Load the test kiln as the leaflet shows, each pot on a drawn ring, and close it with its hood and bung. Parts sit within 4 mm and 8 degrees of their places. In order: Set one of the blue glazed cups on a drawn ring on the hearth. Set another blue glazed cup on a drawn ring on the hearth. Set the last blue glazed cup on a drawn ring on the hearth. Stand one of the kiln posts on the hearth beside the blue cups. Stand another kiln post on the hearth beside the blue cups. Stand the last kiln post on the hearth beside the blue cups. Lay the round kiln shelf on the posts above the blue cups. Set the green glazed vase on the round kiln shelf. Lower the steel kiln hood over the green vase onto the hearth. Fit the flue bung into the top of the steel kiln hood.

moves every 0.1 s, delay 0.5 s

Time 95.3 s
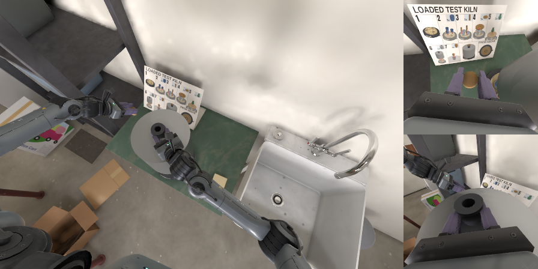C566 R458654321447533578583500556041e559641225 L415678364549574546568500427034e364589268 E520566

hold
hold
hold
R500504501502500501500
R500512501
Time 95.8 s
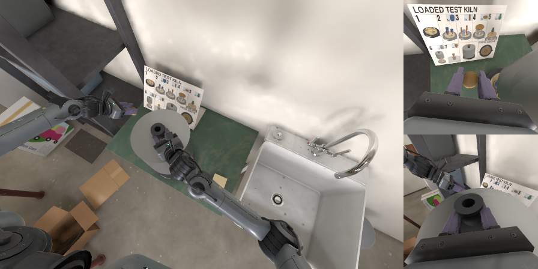C566 R458653321447533578583500556041e559641225 L415678364549574546568500427034e364589268 E520566

R500522500502500501500
R500527499
R500531499
R500531500500500500500
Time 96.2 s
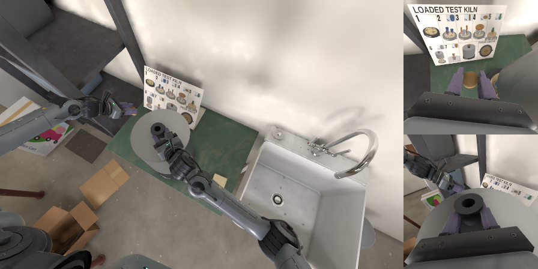C566 R458654322447532578583500556041e559641225 L415678364549574546568500427034e364589268 E520566

R501529501
R501527500e490504495
R500524499
R499519499
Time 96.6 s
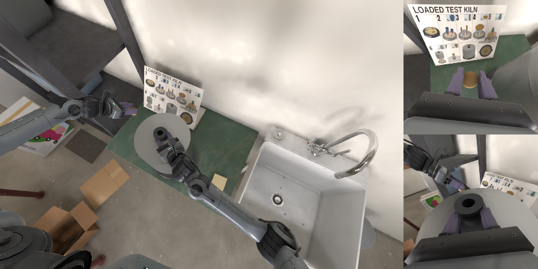C566 R458665322446529579583499556041e558642224 L415678364549574546568500427034e364589268 E520566

R500514500
R501510501
R500506500
R500502500
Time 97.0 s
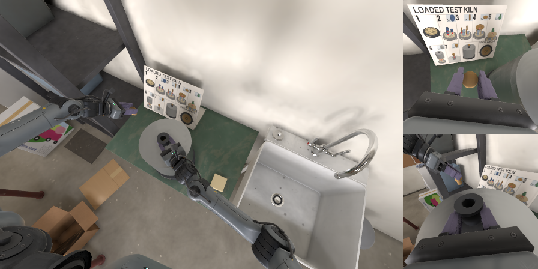C566 R458681322446529579583499556041e553644221 L415678364549574546568500427034e364589268 E520566

R499500501
R500500501
hold
hold
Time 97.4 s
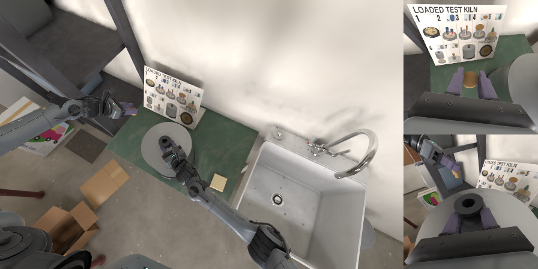C566 R458686322446530579583499556041e552644221 L415678364549574546568500427034e364589268 E520566

hold
hold
R500497501
R500498501
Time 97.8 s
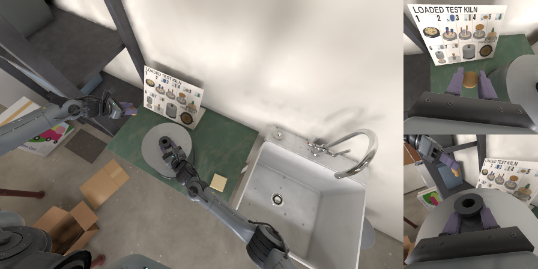C566 R458688322446530579583499556041e551644221 L415678364549574546568500427034e364589268 E520566

R500498501
R500498501
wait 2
R500497500
hold
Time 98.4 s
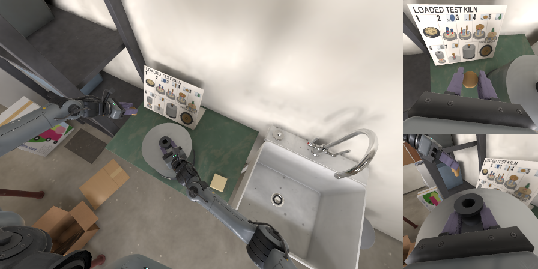C566 R458688322446530579583500556041e551644221 L415678364549574546568500427034e364589268 E520566

hold
hold
R499500502500500500531
hold
hold
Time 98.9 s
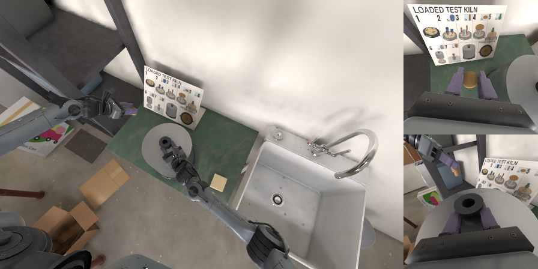C566 R458688321446530579583500556041e551644221 L415678364549574546568500427034e364589268 E520566

hold
hold
hold
R502502498500500500522
R506496494 L504493496
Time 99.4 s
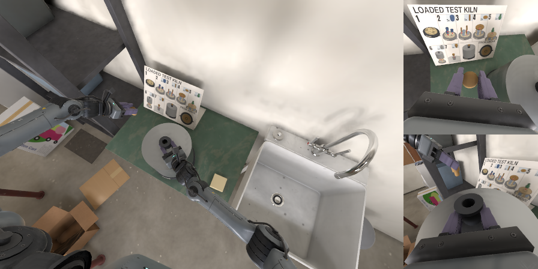C566 R458688322446530579583500556041e551644221 L415678364549574546568500427034e364589268 E520566

R511488488 L510483491
R521487481 L519479482
R531489477 L528480474
R538493476 L534483469
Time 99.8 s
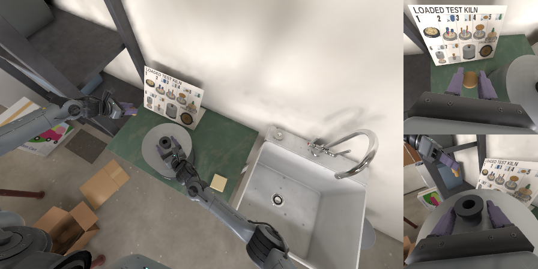C566 R457688322446530579583500556072e551644221 L415678364549574546568500427034e364589268 E520566

R539496477 L535485468
R539499477 L535488467
R539501477 L536492466
R538504479 L537495466
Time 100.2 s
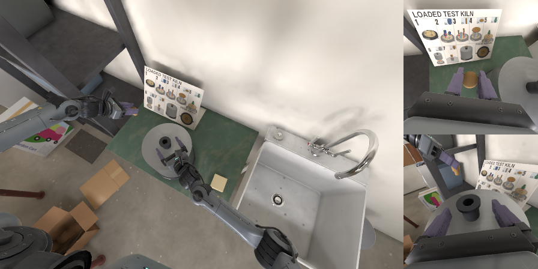C566 R463684317446530579583500556094e559645217 L420672360549574546568500427034e361584266 E520566

R536508480 L537497467
R530510482 L536501467
R524511485 L534505468
R514507492 L528506474
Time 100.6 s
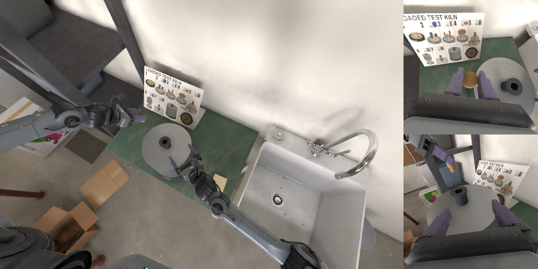C566 R480682306446530579583500556094e577644208 L435665346549574546568500427034e358577263 E520566

R505503497 L521507481
L512505489
hold
hold
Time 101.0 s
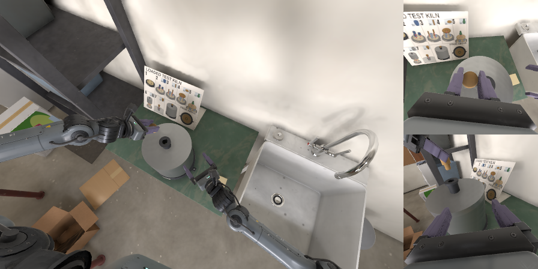C566 R497685296446530579583500556094e592640197 L453665329549574546568500427034e359581263 E520566

L500500500
hold
L500500500
R500500500
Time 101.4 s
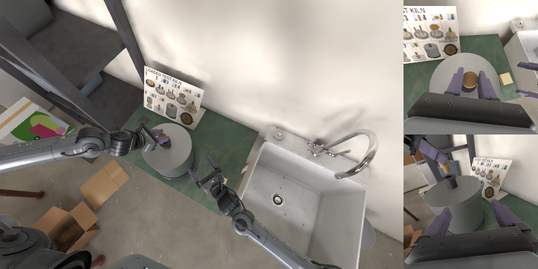C566 R499687295446530579583500557094e593640196 L461667322549574546568500427034e361586264 E520566

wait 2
L499506500
L498513500
L498515500
L499515500
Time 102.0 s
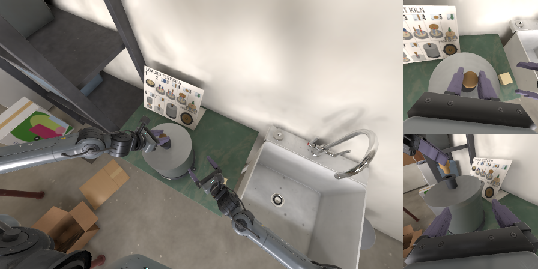C566 R499687295446530579583500556094e593640196 L461667322549574546568500427034e361586264 E520566

R500500500 L500513500
L500511500
L500506500
hold
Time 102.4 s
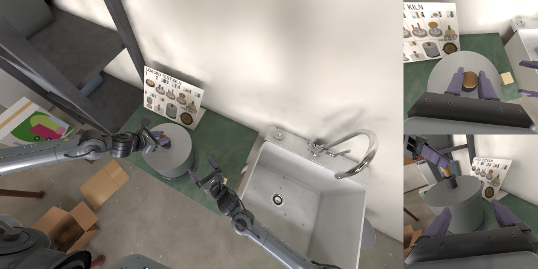C566 R499687295446530579583500556094e593640196 L461672322550574546568500427034e361588264 E520566

hold
L500501500
L500501500500500500520
hold
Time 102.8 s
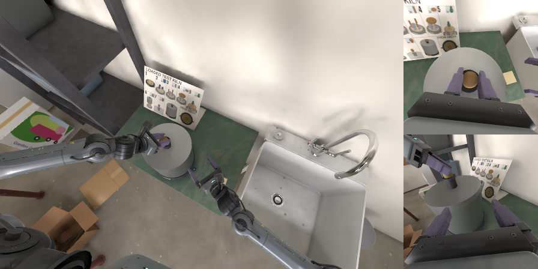C566 R499687295446530579583500556094e593640196 L461676322550574546568500427034e362591263 E520566

hold
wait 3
L500498500
L496488496
L489478493500500500540
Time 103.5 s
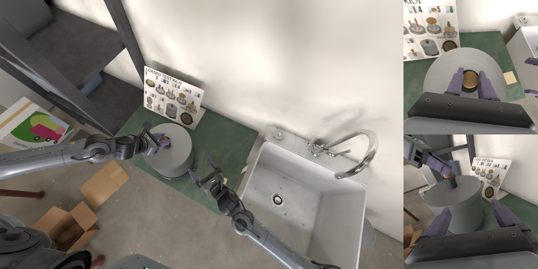C566 R499687295446530579583500556094e593640196 L461676322549573546568500427037e362591263 E520566

L475479495
L465484501
L462493512
R500500500 L463502522
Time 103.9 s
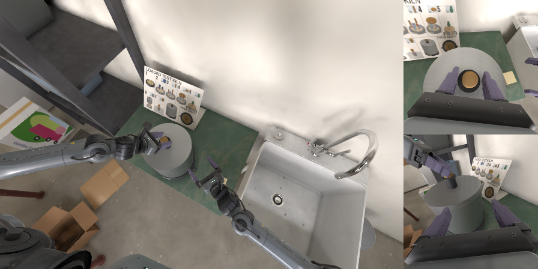C566 R499687295446530579583500556094e593640196 L461676321550573546568500427054e362591263 E520566

L466509525
L469514524
L474516519
L481514512
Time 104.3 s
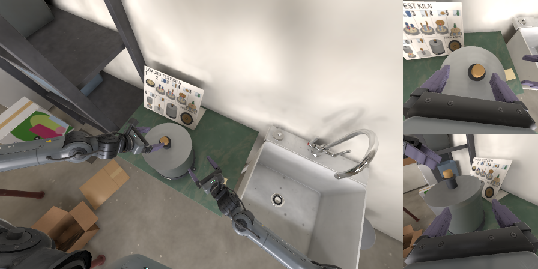C566 R499687295446530579583500556094e593640196 L446668322549574546568500427094e357573260 E520566

L490508506
L497503502
hold
hold
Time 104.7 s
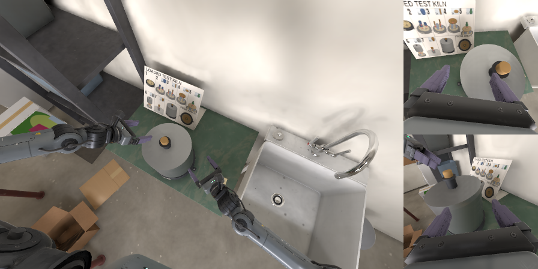C566 R499687295446530579583500556094e593640196 L433673332550573546568500427094e357572260 E520566

hold
hold
hold
hold
